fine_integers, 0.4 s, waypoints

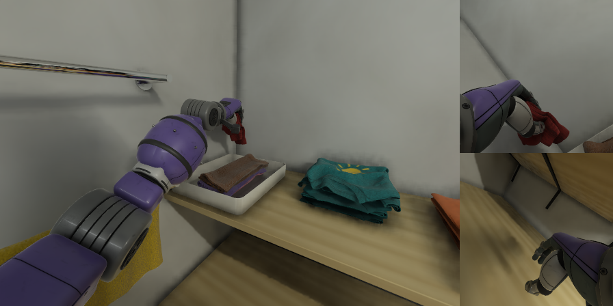R 343 -329 882, 26 0 -97, 97 0 26, 44, tips 15 17 124, 24 76 125, 7 76 125, -10 40 66. L 822 107 1317, 77 -8 -63, -60 24 -76, 19, tips 15 -29 124, 21 -63 125, 4 -64 126, -13 -59 122. Base. Head 10 15. Camera 164 16 1397, 95 17 -26, 17 -99 0
34332,-32908,88243,20848,20796,2706,4427,1516,1693,12447,2372,7617,12543,651,7624,12526,-999,4045,6559,82175,10728,131704,-14262,19081,-7717,1926,1470,-2899,12426,2081,-6272,12520,439,-6379,12568,-1296,-5880,12171,0,0,0,1733,2634

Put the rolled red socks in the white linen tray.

34329,-32922,88261,20847,20795,2706,4476,1518,1701,12448,2444,7672,12531,626,7588,12521,-1001,4044,6567,81869,13772,126204,-15157,20943,-5199,1776,1459,-3042,12396,2081,-6254,12478,438,-6375,12463,-1289,-5816,12152,-4,-1,0,1730,2641
